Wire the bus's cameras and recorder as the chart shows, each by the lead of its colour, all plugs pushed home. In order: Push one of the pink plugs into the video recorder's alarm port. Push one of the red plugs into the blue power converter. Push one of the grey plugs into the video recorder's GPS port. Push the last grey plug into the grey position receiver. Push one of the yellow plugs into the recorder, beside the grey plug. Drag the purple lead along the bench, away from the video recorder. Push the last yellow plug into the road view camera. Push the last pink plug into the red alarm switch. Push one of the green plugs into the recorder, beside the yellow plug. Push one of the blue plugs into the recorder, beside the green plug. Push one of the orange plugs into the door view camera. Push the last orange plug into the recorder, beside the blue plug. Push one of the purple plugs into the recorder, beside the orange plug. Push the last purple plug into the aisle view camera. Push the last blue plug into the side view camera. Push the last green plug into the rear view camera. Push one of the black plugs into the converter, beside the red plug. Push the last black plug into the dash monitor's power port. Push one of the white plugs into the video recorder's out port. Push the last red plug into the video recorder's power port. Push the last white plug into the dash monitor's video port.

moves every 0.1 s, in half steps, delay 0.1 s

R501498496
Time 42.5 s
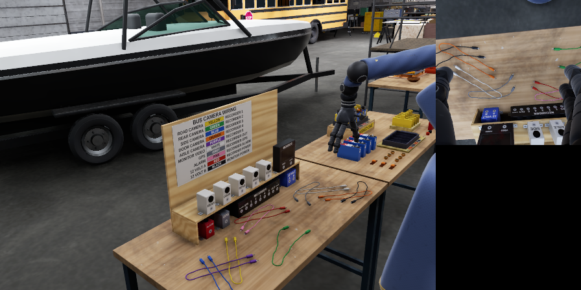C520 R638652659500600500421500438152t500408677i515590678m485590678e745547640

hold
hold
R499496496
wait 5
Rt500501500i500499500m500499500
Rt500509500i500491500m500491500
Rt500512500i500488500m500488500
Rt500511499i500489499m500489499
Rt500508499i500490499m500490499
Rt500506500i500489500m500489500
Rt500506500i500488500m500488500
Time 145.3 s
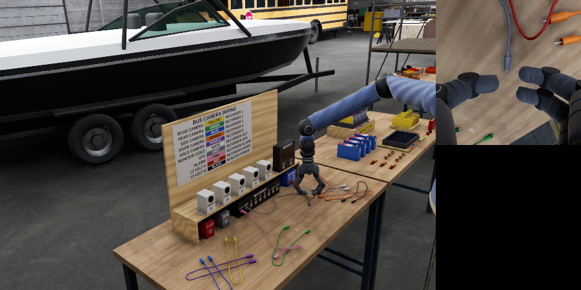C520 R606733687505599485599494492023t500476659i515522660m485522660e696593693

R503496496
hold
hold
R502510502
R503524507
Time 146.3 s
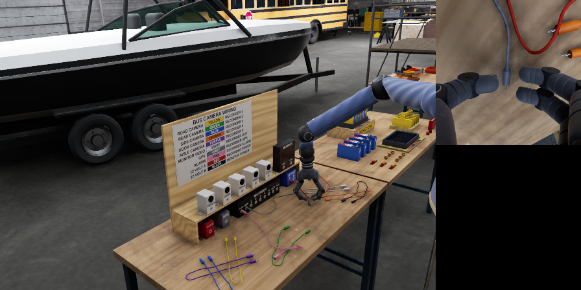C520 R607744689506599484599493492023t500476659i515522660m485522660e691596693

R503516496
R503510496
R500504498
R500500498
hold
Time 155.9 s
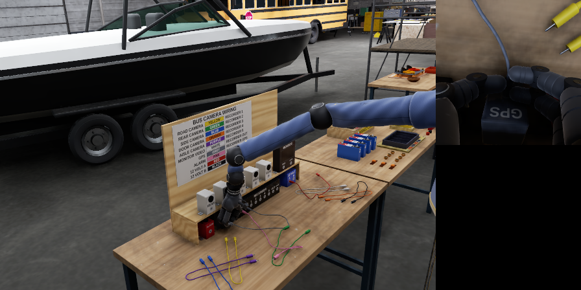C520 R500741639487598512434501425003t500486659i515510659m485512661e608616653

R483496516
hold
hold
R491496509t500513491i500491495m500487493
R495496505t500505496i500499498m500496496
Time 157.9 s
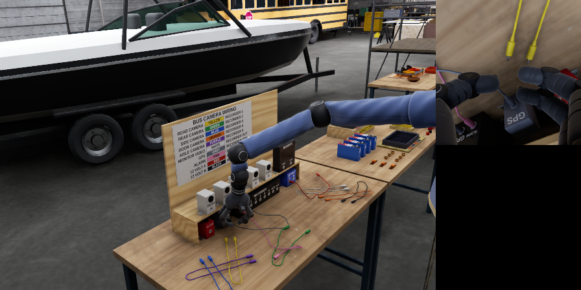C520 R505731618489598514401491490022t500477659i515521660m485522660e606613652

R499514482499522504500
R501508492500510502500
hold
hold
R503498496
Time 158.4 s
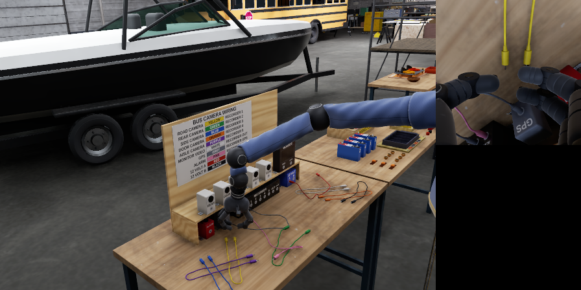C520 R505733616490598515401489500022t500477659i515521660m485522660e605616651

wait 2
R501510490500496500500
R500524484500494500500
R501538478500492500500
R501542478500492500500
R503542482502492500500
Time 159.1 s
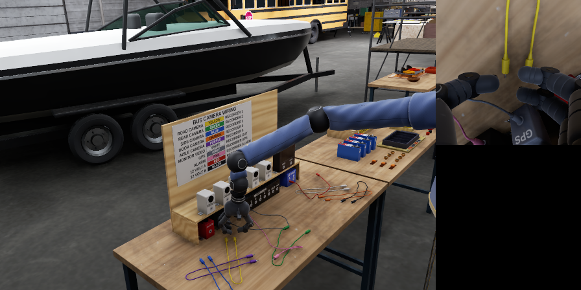C520 R505739613489598514401490496022t500477659i515521660m485522660e604620648

R502536488
R501526494e496514489
R500516498e499508494
R500508498e501506496
R502506498e501508496
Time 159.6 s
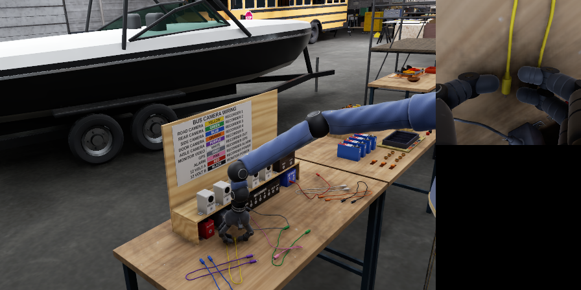C520 R504747611489598515401490493022t500477659i515521660m485522660e604623646

R502502498e499506496
hold
hold
hold
R500498498t500504501i500495500m500495500
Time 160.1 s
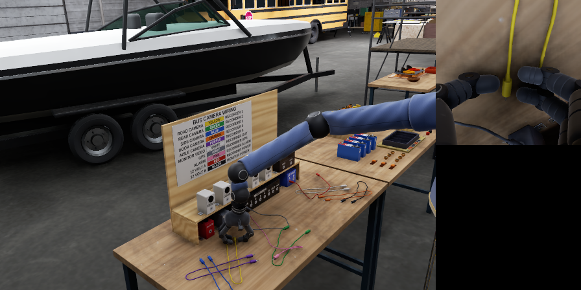C520 R504748611489598515401490493022t500477658i515521660m485522660e603623646

R500496498
Ri500495500m500495500
Rt500503500i500495500m500495500
R502498498t500503500m500496500
Rt500504500
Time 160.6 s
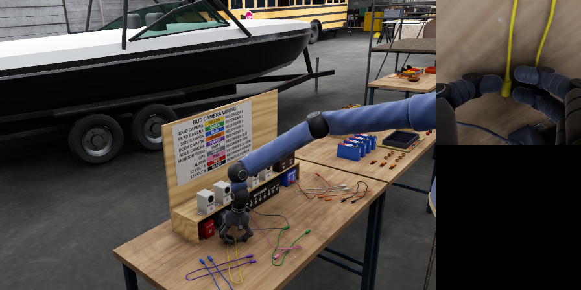C520 R504748611489598515401490493010t500482659i515515660m485515660e603623646

Rt500501499i500498499
Rt500503497i500496498m500497498
Rt500502498m500497499
hold
hold
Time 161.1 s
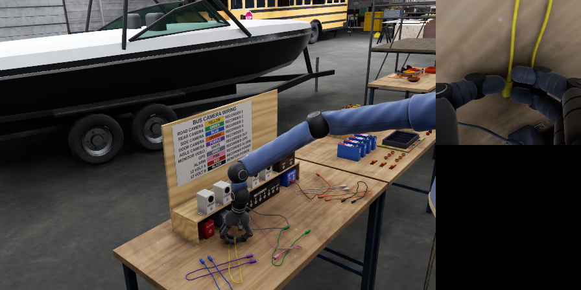C520 R504748612489598515401490493005t500484658i515512659m485513659e603623646

Rt500502499
Rt500503499i500497499m500497499
Rt500504499i500496499m500496499
R503494496t500504498m500496498
R503488496t500505498i500495498m500495498
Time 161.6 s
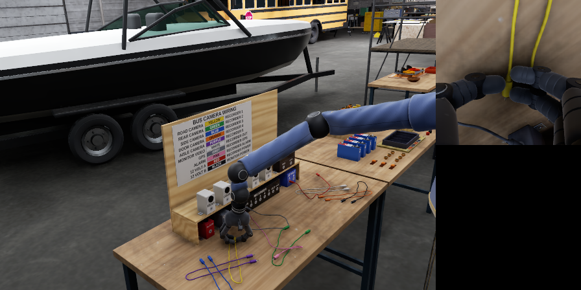C520 R504748611489598515401490493005t500485658i515511660m485512660e603623646

R500476498t500506497m500494497
R500460498i500495498
R500450498t500507496i500494497m500493497
R503448496
R503462496t500508496i500494497
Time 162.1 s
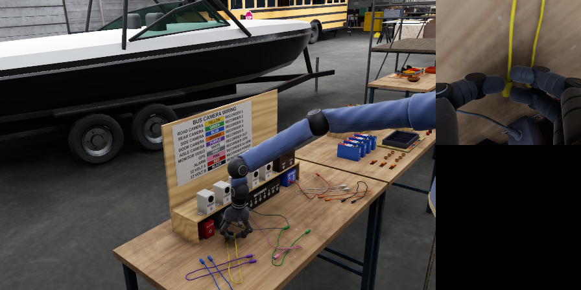C520 R504740612488598515401489493004t500485658i515510660m485512660e604619649

R501480496i500493497m500492496
Rt500509495i500493496
Rt500510495i500492496m500491496
Rm500490495
R510490501500498500500t500511494
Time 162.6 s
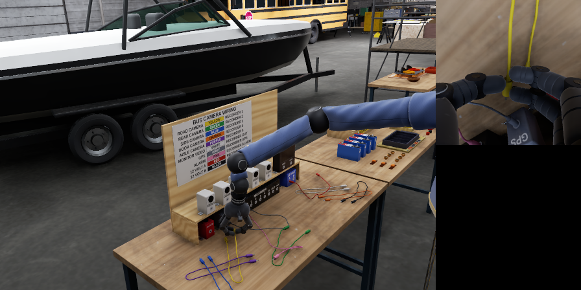C520 R504737611489598515401490493004t500485659i515510660m485512661e604618649

R523478506500496502500i500491495m500489494
R544470519500492502500t500512493e538482542
R566466532500486502500e562476562
R582468545499480504500t500513492i500490494m500488493e582478575
R589474552499476504500e597482579
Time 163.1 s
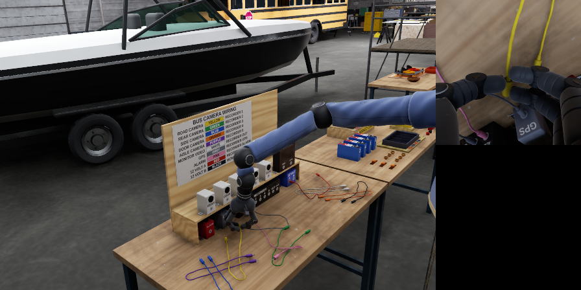C520 R514731617486598514402488485003t500485659i515510660m485512661e617613662

R588480560497472504500e610484579
R585486565497468506500t500514491i500489494m500487493e614482574
R578494570497464506500
R573500578497460506500
R562508586497460508500
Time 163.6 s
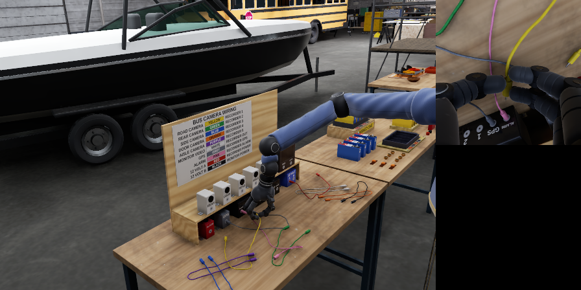C520 R536728633478597507410483459003t500485659i515509660m485512661e646608680

R549518592495460507500
R530528596495460507500e579492528
R510534597495464505500
R493536588495470505500
R480536578497478504500
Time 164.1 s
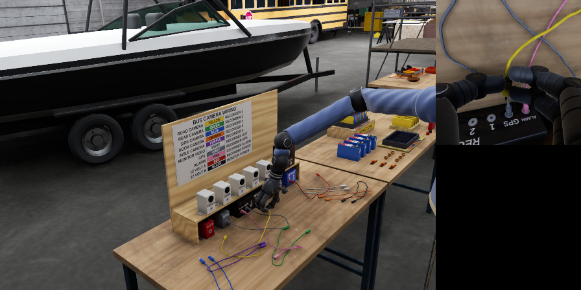C520 R544735657473596495430477432003t500485659i515509660m485512661e664608687

R475530559499486504500
R476518537
R485506518
R495498505
hold
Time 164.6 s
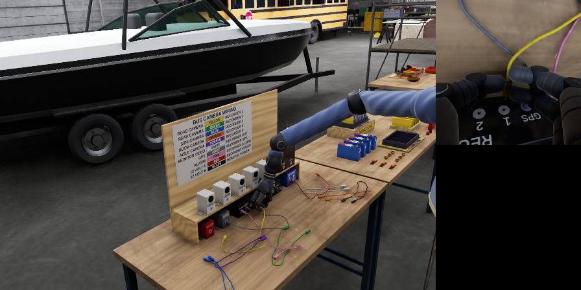C520 R538741669472595491437474427003t500485659i515509660m485512661e661610685

hold
hold
R500498498
hold
R499498496
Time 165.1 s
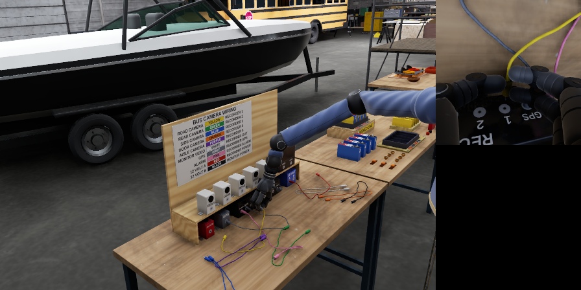C520 R538742669471595491437474427003t500485659i515509660m485512661e661610685

hold
hold
hold
R497492504
R492488511
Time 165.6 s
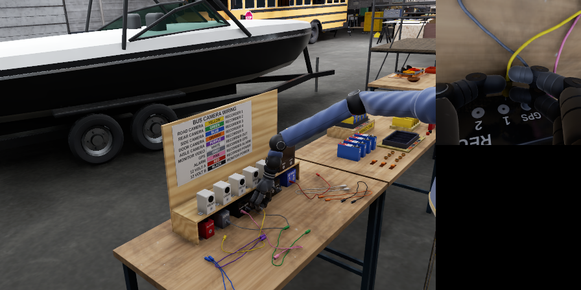C520 R538742669471595491437474427003t500485659i515509660m485512661e660610685

R490490513
R491494509
R491498507
R491500507
R491500505
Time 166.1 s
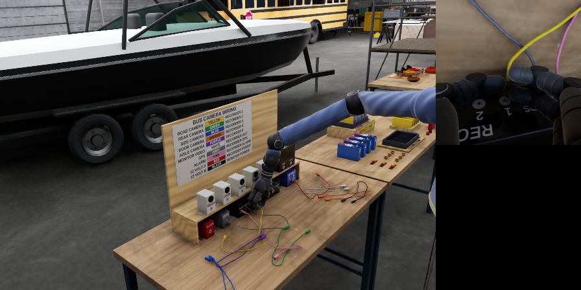C520 R535741672471595491437474427003t500485659i515509660m485512661e658610684

R493496505
R495496503
hold
R498496500
hold
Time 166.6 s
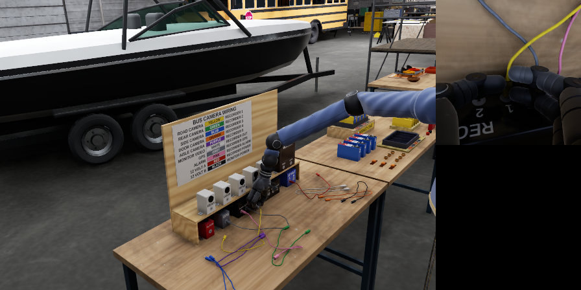C520 R534741674471595491437474427003t500485659i515509660m485512661e657611684

hold
R495494503
R493494505
R489494508
R486494512
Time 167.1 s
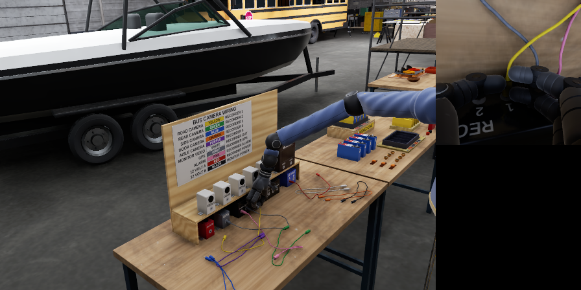C520 R534741674472595491437475427003t500485659i515509660m485512661e656611684

R486494514
R486494512
R486494512
R484494514
hold
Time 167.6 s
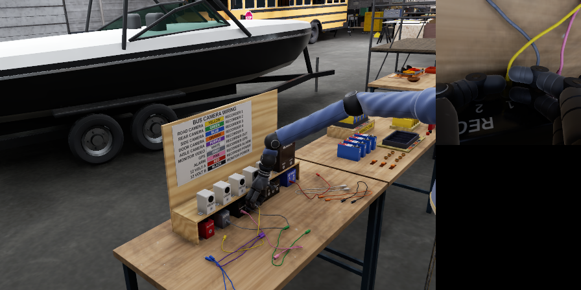C520 R533741675472596491437475427003t500485659i515509660m485512661e655611683

hold
R491494509t500513492i500491494m500488494
R495494505t500505496i500499497m500497496
R498494502t500495500i500509500m500506499e492494499
R500494500t500491501i500512500m500509499
